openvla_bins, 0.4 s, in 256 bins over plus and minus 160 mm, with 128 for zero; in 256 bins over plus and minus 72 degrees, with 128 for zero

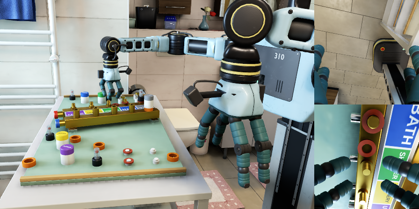R -193 -25 1162, -4 95 31, 49 28 -82, 36, tips 19 -26 111, 19 26 111, -19 27 111, -19 -26 111. L 122 88 472, -4 95 31, -36 -30 88, 112, tips 19 66 131, 19 -66 131, -19 -66 131, -19 66 131. Base. Camera 432, 4 -95 -31

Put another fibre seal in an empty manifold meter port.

128 131 128 128 128 128 77 128 127 128 128 128 128 128 128 127 128 128 127 128 128 128 128 128 128 255 128 128 128 128 128 128 128 128 128 128 128 128 128 128 128
